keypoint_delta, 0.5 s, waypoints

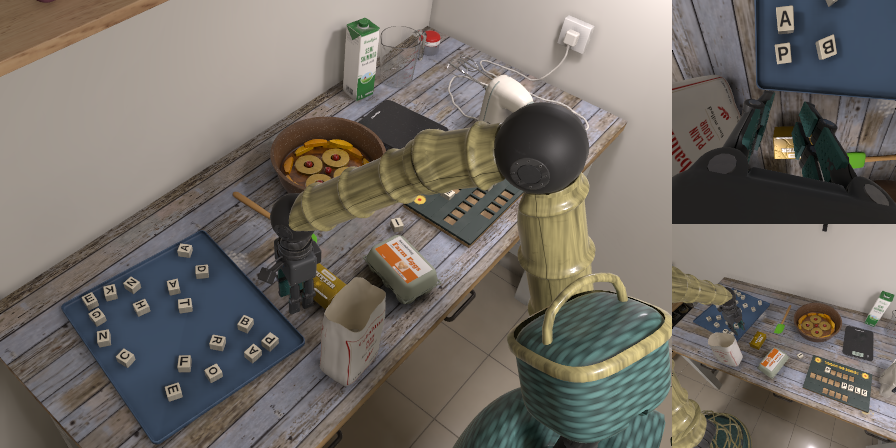R -37 1108 817, 0 100 0, -47 0 88, 36. Base. Camera 1217, 3 74 68, 100 -4 0

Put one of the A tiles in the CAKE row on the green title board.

R423520425512500508487500489 B500500500
